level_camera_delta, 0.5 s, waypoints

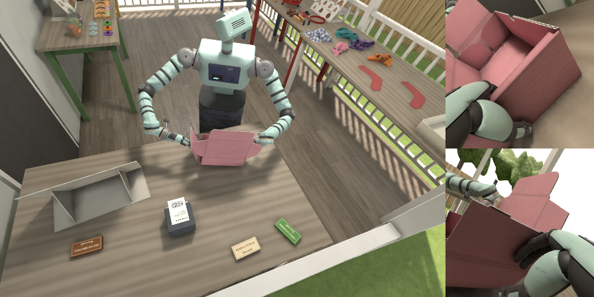R -119 922 723, 57 82 5, 73 -47 -49, 36, tips 13 15 105, 18 64 105, 3 64 105. L 191 1024 738, -1 100 0, 100 1 10, 6, tips 12 -37 104, 17 -55 104, 4 -56 104. Base. Camera 1839, 6 79 61, 100 -7 0

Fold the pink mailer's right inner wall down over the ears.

R539484500477466503501t500500500i500500500m500500500 L500503500500501500494t502491496i500503500m500500500 B500500500
